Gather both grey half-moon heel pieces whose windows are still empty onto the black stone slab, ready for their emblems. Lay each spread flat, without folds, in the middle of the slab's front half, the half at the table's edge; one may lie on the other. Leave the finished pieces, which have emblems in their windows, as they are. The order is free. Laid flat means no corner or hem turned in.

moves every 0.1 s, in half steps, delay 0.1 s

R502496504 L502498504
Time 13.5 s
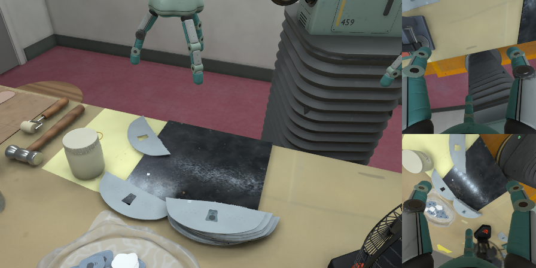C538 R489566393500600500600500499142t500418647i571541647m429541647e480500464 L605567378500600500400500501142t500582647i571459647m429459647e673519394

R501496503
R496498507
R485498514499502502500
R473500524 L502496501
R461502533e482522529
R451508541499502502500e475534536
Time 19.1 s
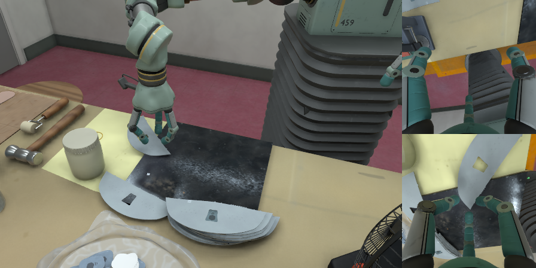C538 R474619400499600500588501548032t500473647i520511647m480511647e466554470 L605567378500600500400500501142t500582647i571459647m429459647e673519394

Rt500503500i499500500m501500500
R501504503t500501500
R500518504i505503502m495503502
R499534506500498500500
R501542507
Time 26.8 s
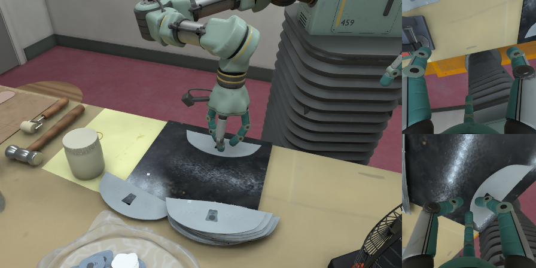C538 R513617393497600492532508594027t500479646i518511647m481511647e472565453 L605567379500600500400500501142t500582647i571459647m429459647e672519394

R394492436488502505500
R392496435488502505500
R395498434488502505500
R395500434488502505500
R397500435488502505500
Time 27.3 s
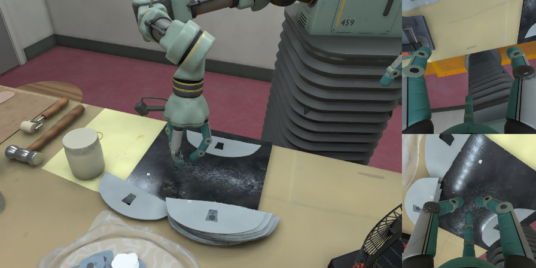C538 R487617377494599484533517593027t500479646i518511647m481511647e471563454 L605567378500600500400500501142t500582647i571459647m429459647e672519394

R403500440488504505500
R415502447490502506500
R434500458491502504500
R452500471
R475498484496502502500
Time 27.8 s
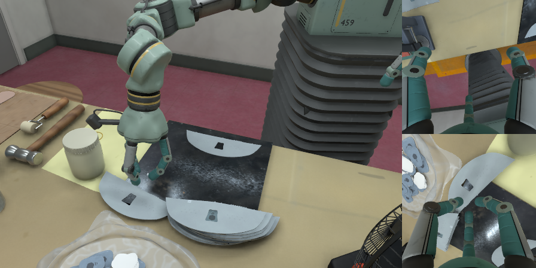C538 R468617365492597477534524591027t500479646i518511647m481511647e473564449 L605567378500600500400500501142t500582647i571459647m429459647e673519394

R490498494
hold
hold
hold
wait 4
R502512504
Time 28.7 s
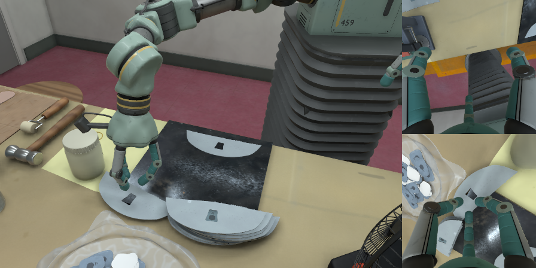C538 R466618363490597476535526590027t500479646i518511647m481511647e473565448 L605567378500600500400500501142t500582647i571459647m429459647e673519394

R502528504
R502542504
R502544504
R502536504
R502526504
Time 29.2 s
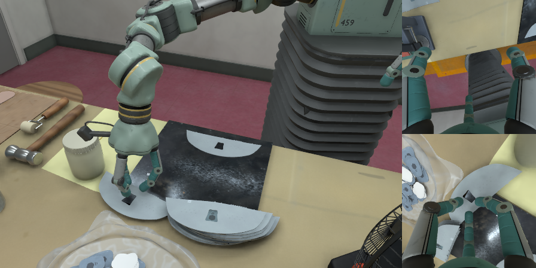C538 R466624363490597476535526590027t500479646i518511647m481511647e474567448 L605567378500600500400500501142t500582647i571459647m429459647e672519394

R505514512
R511504522
R520500541500496500500
R531500554500494500500
R547500568503490499500m500502500
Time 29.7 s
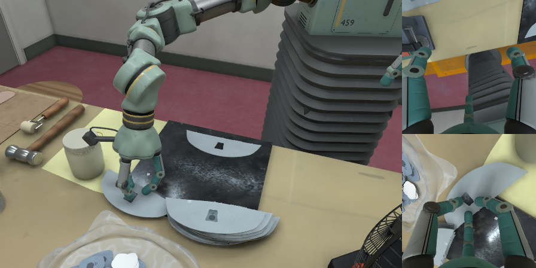C538 R467627366490597476534526590026t500479646i518510646m482509646e473568451 L605567378500600500400500501142t500582647i571459647m429459647e673519394

R562500574504488498500
R576500573506484497500
R583500568506480497500m500503501
R591500558508478498500i499502501
R595502551508478498500
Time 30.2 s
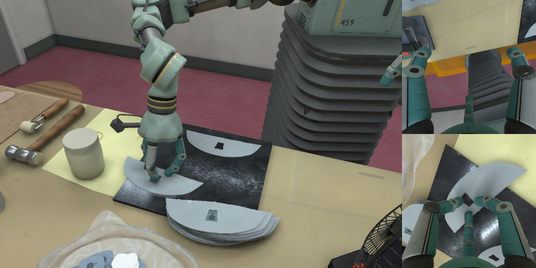C538 R479628380493597477526524594026t500479646i519510646m482510646e469563462 L605567379500600500400500501142t500582647i571459647m429459647e672519394

R598502546508480498500
R598502542508482498500
R593502534505484498500
R584502527505488498500i498503500
R567502520
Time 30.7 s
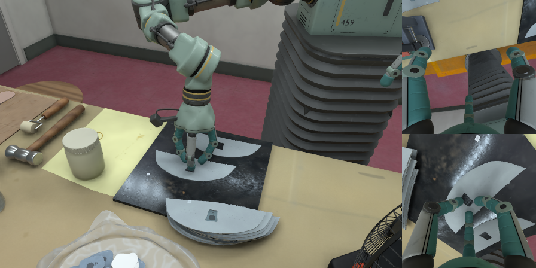C538 R501628389497598481511519598026t500479646i519510647m482511646e469564462 L605567378500600500400500501142t500582647i571459647m429459647e672519394

R551502515503496499500
R534502512
R523500508
R513492505
R507482504
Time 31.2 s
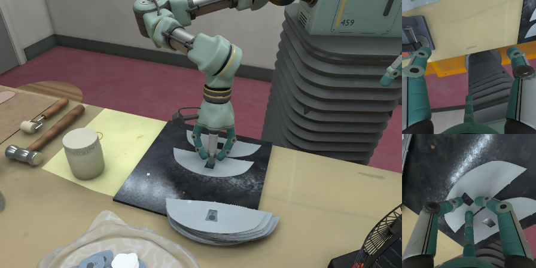C538 R509628391498598483509518598026t500479646i519510647m482511646e470566459 L605567378500600500400500501142t500582647i571459647m429459647e672519394

R503480502m499501501
Ri500499500m500499500
Ri501498500
hold
hold
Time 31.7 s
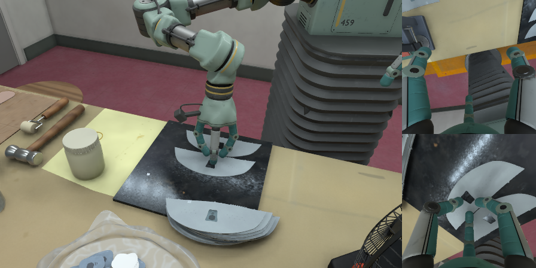C538 R510625392498598483509517598026t500479646i518511647m482511647e470565459 L605567378500600500400500501142t500582647i571459647m429459647e672519394

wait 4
R501478503t500492500i507504500m493504500
R502454504t500483500i515508500m486508500
R505426507t500477500i521512500m479511500
R508408514t500474500i524514500m476513500
R514396524t500474500i524514500m476514500
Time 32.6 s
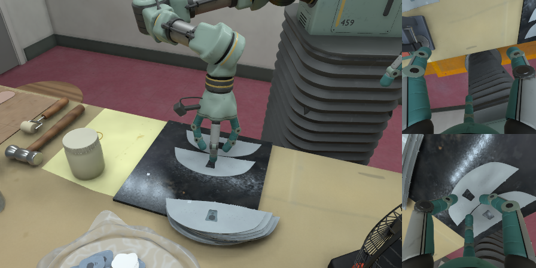C538 R510620392498598483509517598055t500463647i530517647m470518647e469563459 L605567378500600500400500501142t500582647i571459647m429459647e672519394

R518390533t500474500i524514499m476514499
R524398543t500473500i524514499m476514499
R525410546t500482500i519511499m481511499
R522432542t500490500
R518452533t500495499
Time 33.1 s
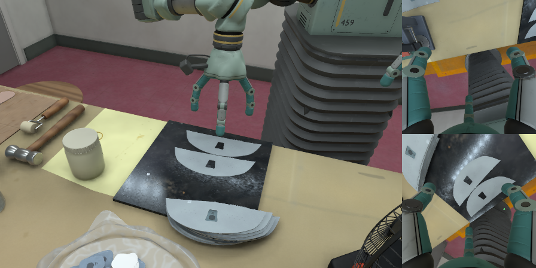C538 R513599398498598482509518598139t500422647i567539647m433539647e468556460 L605567378500600500400500501142t500582647i571459647m429459647e672519394

R512472520
Rt500499499
hold
hold
hold
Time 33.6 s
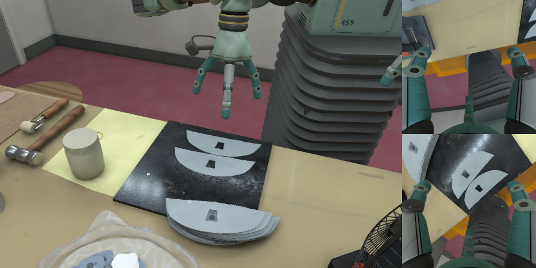C538 R515593403498598483509517598142t500418646i571541646m429541647e468554460 L605567378500600500400500501142t500582647i571459647m429459647e672519394

R502498504
hold
hold
hold
hold
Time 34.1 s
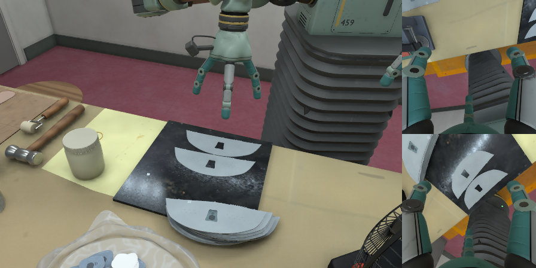C538 R515593403498598483509517598142t500418646i571541646m429541647e468554460 L605567378500600500400500501142t500582647i571459647m429459647e672519394

hold
hold
hold
hold
hold
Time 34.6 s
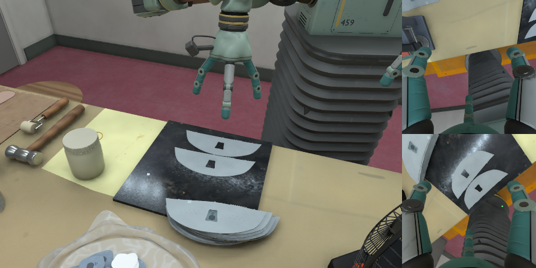C538 R515593403498598483509517598142t500418646i571541646m429541647e468554460 L605567378500600500400500501142t500582647i571459647m429459647e672519394

done
